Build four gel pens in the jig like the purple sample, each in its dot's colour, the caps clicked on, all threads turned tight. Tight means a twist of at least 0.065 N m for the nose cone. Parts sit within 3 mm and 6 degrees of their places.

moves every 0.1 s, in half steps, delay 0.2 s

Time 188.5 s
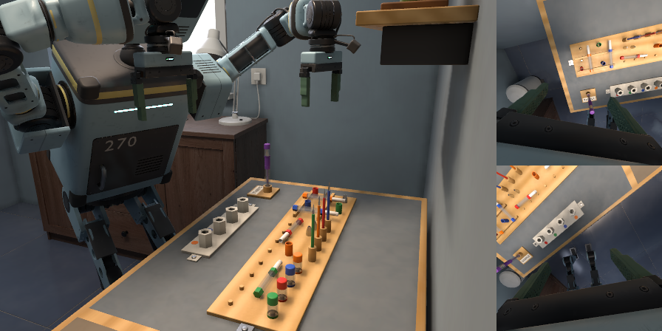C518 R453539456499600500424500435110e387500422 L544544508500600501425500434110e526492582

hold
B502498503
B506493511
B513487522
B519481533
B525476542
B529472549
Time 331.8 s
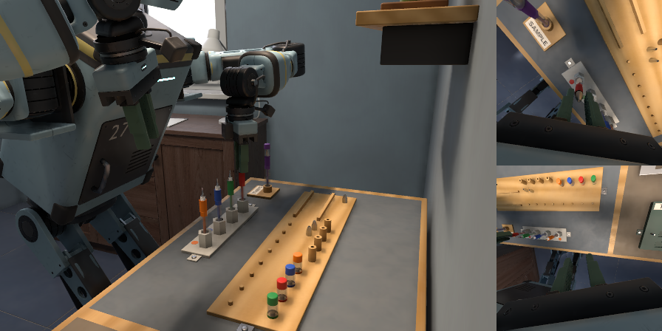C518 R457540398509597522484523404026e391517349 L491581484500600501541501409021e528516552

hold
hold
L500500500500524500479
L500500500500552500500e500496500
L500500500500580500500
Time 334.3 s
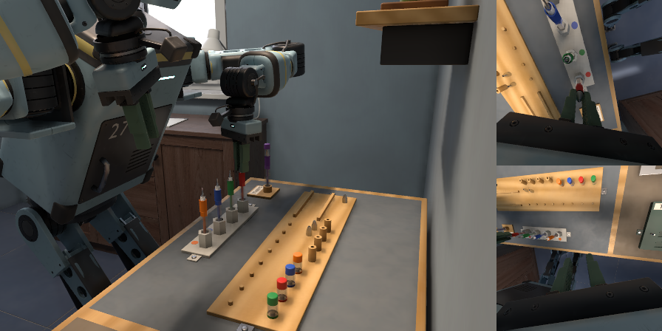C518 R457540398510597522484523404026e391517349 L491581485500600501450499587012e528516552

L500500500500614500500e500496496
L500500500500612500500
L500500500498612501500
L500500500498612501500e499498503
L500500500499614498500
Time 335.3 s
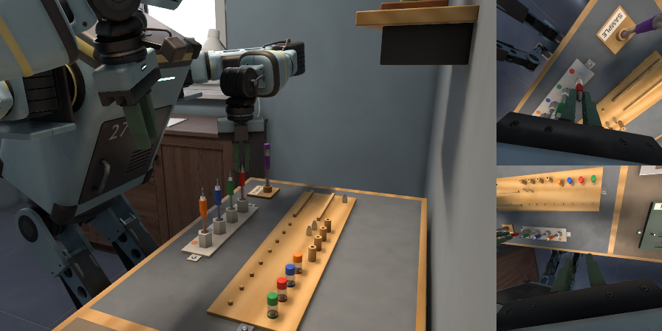C518 R457540398509597522484523404026e391517349 L491581485500600501600500497012e528515552

L500500500500462500500
L500500500500424500500e500496500
L500500500500398500500
L500500500500390500500
L500502500500388500500e500500500
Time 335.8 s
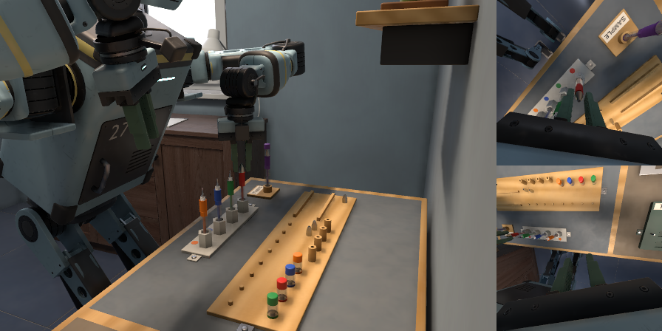C518 R457540398509597522484523404026e391517349 L491581485500600501598500520020e528515551

L500500500500390500500
L500500500500390500500
L500500500500388500500e500502500
L500500500500388500500
L500500500501390502500e500496500
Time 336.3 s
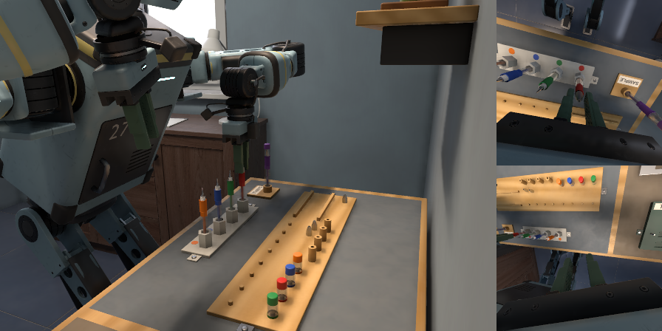C518 R457540398510597522484523404026e391517349 L491581485500600501530500596020e528516552

L500500500501388502500
L500500500500388500500
L500500500500388500500e499498498
L500500500500390500500
L500500500500388500500
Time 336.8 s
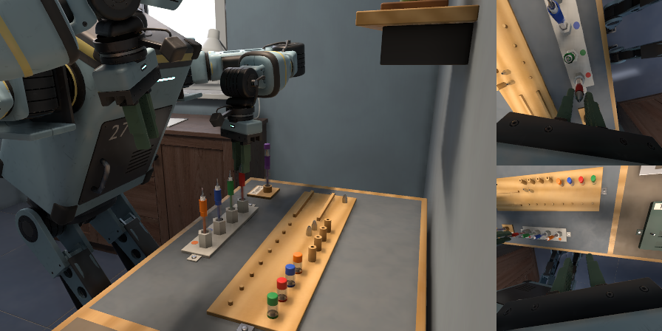C518 R457540398509597522484523404026e391517349 L491581485500600500431499572020e528516552

L500500500501388502500e499500498
L500500500501392502500
L500500500500412500500
L500500500500442500480
L500500500500490500500
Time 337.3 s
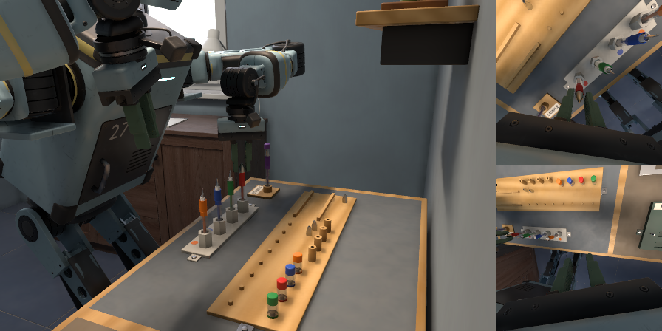C518 R457540398510597522484523404026e391517349 L491581485499600500403500478020e528516552

L500500500500538500500
L500500500500576500500e500494500
L500500500500600500500
L500500500500610500500
L500500500500612500500e500498500
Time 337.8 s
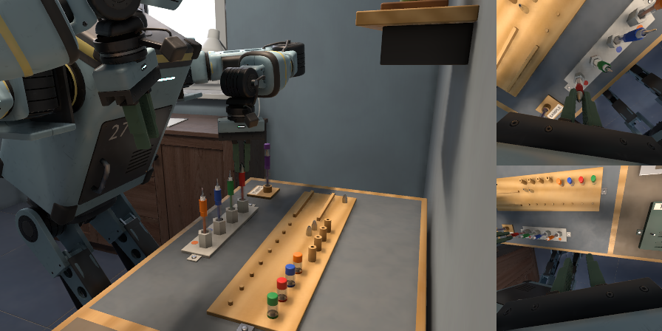C518 R457540398510597522484523404026e391517349 L491581485499600500400499502013e528516552

L500500500499612498500
L500500500499612498500
L500500500500612500500e501498502
L500500500500610500500
L500500500500612500500
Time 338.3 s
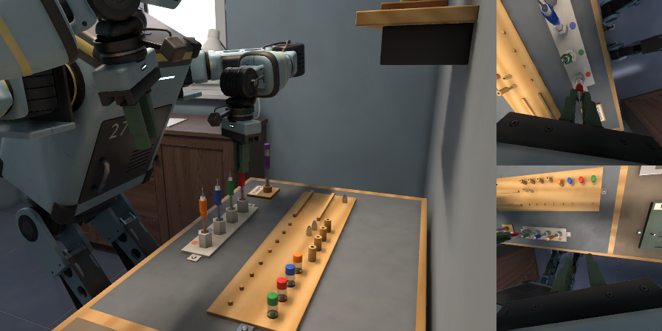C518 R457540398510597522484523404026e391517349 L491581485500600501453499588013e528516552

L500500500500612500500e501496502
L500500500500612500500
L500500500500606500500
L500500500498582501500
L500500500498552501500e500496504
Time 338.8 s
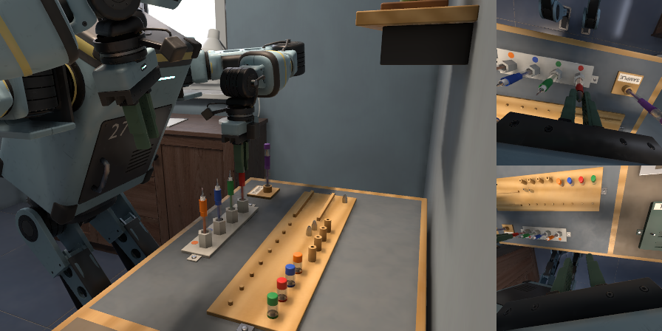C518 R457540398510597522484523404026e391517349 L491581485500600501545499589013e528516551

L500500500500482500500
hold
hold
hold
hold
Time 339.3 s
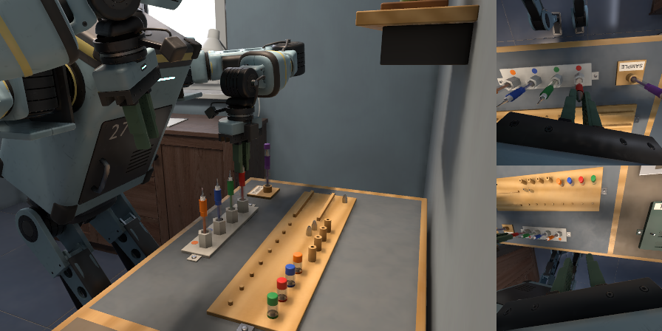C518 R457540398510597522484523404026e391517349 L491581485499600501566500576013e528516552

L500500500500514500500
L500500500500530500500
L500500500500534500500
L500500500500532500500
L500500500500520500500
hold
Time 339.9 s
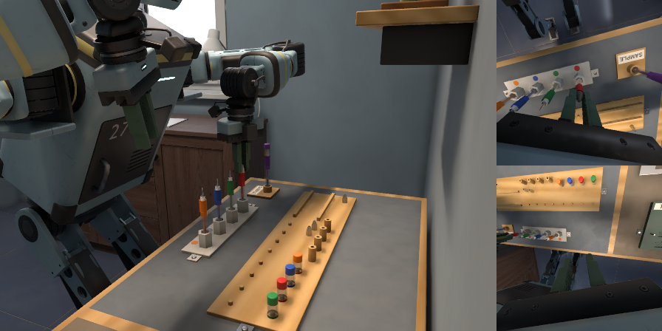C518 R457540398510597522484523404026e391517349 L491581485499600501579500561013e528516552

hold
L500500500500500500513
hold
hold
hold
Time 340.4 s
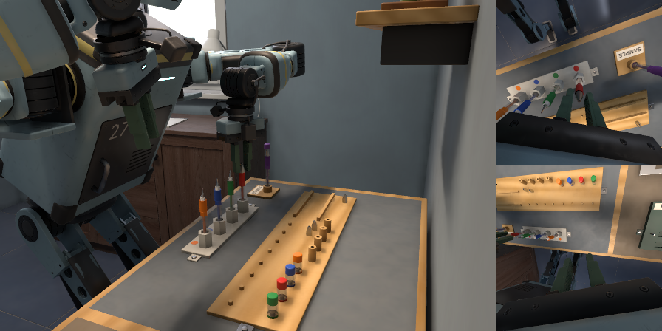C518 R457540398510597522484523404026e391517349 L491581485499600501583500556026e528516552

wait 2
L500480500
L503460501
L511452503500496500500
L524454504502490499500
L551466506502476499500
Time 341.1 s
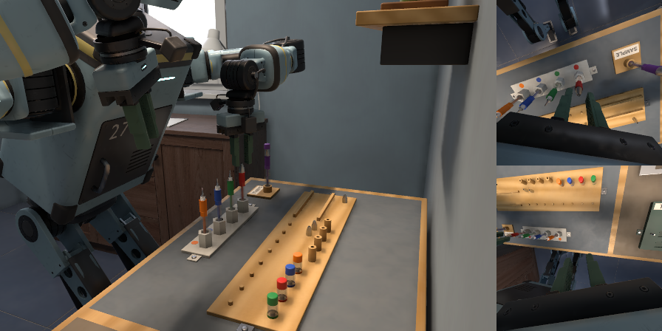C518 R457540398510597522484523404026e391517349 L492575485500600501583500556026e528514552

L576482510500462500500e495490545
L587496512500450500500e495498545
L586504513500444500500e495502534
L582512511500442500500
L578514509499440498500
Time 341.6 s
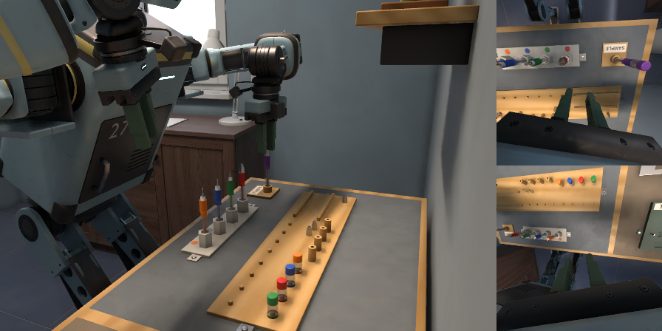C518 R457540398510597522484523404026e391517349 L509570487499600501559499580026e526510561

L576518510501438497500
L575520511502436499500
L573522512500436500500e499508510
L573526512499438498500e499504503
L572530510501442497500
